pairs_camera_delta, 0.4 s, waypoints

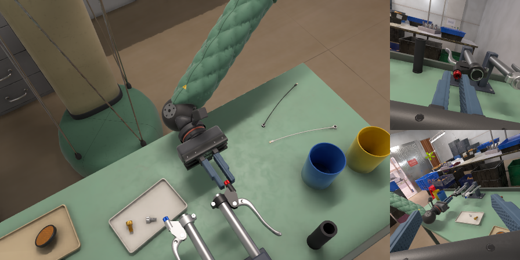R -499 -12 574, 96 23 -13, -26 91 -33, 110. L 66 110 720, 50 72 -48, -86 46 -22, 15. Camera 777, -6 -52 -85

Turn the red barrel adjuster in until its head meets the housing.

R: position x=+1 y=+0 z=+0 rotation rx=-0.1 ry=+0.0 rz=+0.0 | L: position x=-1 y=-3 z=-6 rotation rx=+0.1 ry=-0.2 rz=-0.2 grip=-1
